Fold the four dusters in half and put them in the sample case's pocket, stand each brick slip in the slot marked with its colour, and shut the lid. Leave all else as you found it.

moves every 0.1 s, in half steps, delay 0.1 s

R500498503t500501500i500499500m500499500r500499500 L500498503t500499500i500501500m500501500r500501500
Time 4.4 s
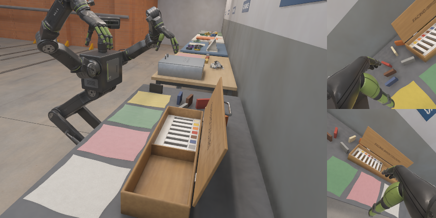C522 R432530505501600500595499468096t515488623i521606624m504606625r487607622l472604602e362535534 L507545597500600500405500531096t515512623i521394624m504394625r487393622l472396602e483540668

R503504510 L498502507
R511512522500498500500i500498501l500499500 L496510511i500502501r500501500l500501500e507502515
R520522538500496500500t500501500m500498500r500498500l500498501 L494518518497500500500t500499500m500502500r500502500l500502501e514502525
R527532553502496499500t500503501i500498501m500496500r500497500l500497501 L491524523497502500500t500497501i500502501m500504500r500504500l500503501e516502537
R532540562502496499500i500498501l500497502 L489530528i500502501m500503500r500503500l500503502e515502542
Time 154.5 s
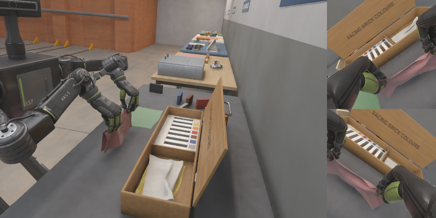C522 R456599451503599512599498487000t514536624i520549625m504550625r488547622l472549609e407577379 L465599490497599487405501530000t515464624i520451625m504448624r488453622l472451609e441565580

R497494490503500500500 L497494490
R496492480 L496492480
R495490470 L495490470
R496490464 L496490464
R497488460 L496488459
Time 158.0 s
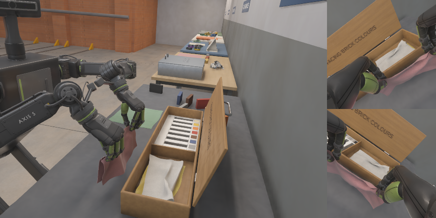C522 R467592401502599515599500487000t514536624i520549625m504550625r488547622l472549609e383575357 L476594439497599487405501530000t515464624i520451625m504448624r488453622l472451609e459561529

hold
R512498495 L513498497500498503500
R525500489497500500500 L528498489
R534504487 L534502487
R536506490 L536504490e500498487
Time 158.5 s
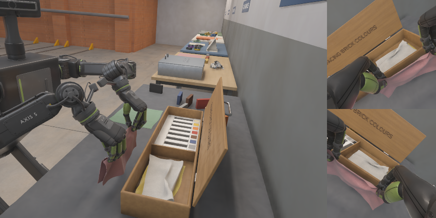C522 R470592399502599514599500487000t514536624i520549625m504550625r488547622l472549609e385575358 L479594438495599487404500529000t515464624i520451625m504448624r488453622l472451609e459561527

R536508490 L536508493e499496490
R538510491 L538508491e500502487
R538512491 L539514493
R539514493 L539516493
R539518493 L539518493
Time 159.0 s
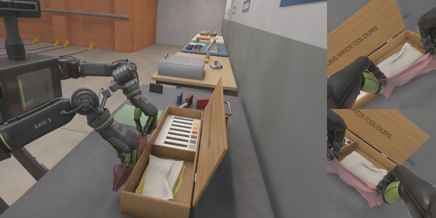C522 R480595396502599514599500487000t514536624i520549625m504550625r488547622l472549609e390576362 L489596435495599487404499530000t515464624i520451625m504448624r488453622l472451609e459561524

R536518493 L538516491
R534518494 L534518494
R532520494 L533520495
R530522495 L533522495
R530524495 L532522494
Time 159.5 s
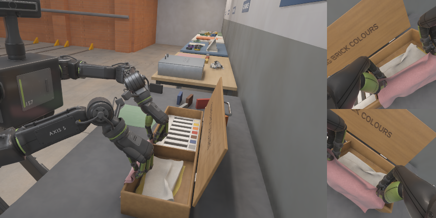C522 R492601394502599513599500487000t514536624i520549625m504550625r488547622l472549609e397577368 L500603432495599487404499530000t515464624i520451625m504448624r488453622l472451609e458565519

R530526495 L530524495
R531526497500500500500 L530526495
R530526495 L530526495
R530526495 L530524495
R529526494 L530524495
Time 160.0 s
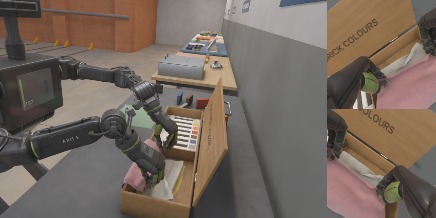C522 R500608392501599514599500487000t514536624i520549625m504550625r488547622l472549609e402579373 L508609430495599487404499530000t515464624i520451625m504448624r488453622l472451609e457568515

R527524495 L530524495
R527526495 L529526496
R527526495 L527526498
R524524498 L524526498
R520520499 L521522497
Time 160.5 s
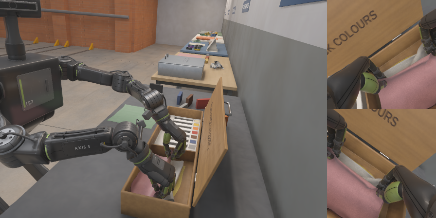C522 R508616390501599514599500487000t514536624i520549625m504550625r488547622l472549609e407579380 L517617428495599486405499530000t515464624i520451625m504448624r488453622l472451609e456572509

R513516500 L514516498
R507510499 L507510499502500499500
R503504500
hold
hold
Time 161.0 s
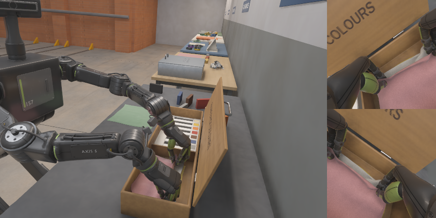C522 R512620389502599514599500487000t514536624i520549625m504550625r488547622l472549609e411579385 L521621427495599487405499530000t515464624i520451625m504448624r488453622l472451609e454573504

hold
hold
hold
R496496501
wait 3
R503498500499500493500 L503498500496500493500
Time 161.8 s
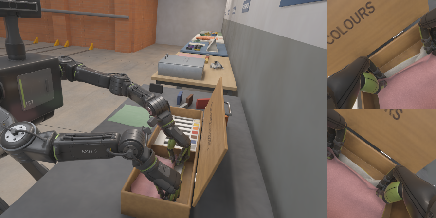C522 R512620389502599514599500487000t514536624i520549625m504550625r488547622l472549609e411579385 L521621427496599487404500530000t515464624i520451625m504448624r488453622l472451609e454573504

R507496499498500486500 L507498499494500484500
R507498499497500481500e486512483 L510498502494500481500e507504518
R508496501497500481500t502518494 L508496501496500483500t502481494e503498513
R503498500t502514496i501493497m500499499r500503500l500503500 L506496500497500490500t502486496i501505498m500499500r500497500l500497500
Rt501505499i501503500m500505500r500510501l499508500 Lt501495498i501496500m500495501r500493500l499493500
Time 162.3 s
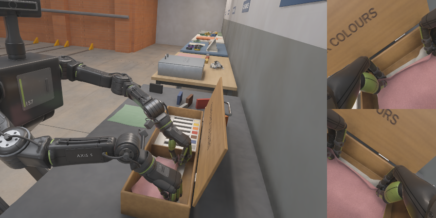C522 R515620389515598512598487487000t514536624i520550625m504550625r488547622l472549609e408582381 L523621427508598483405513530000t515463624i520451625m504448624r488453622l472451609e455574508

Rt500498500i501510500m500509500r500509500l500510500 L500498503499500498500t500502500i501492501m500493502r500489500l500487501
Ri500512501m500509500r500511500l500510500 L497498503t500503500i500489501m500494501r500490500l500490500
Rt500495501i500508500m500506501r500506499 Li500488500
Rt500498501i500502500l500504500 Li500490500l501498499
Rt500499500r500501500 Li500498499
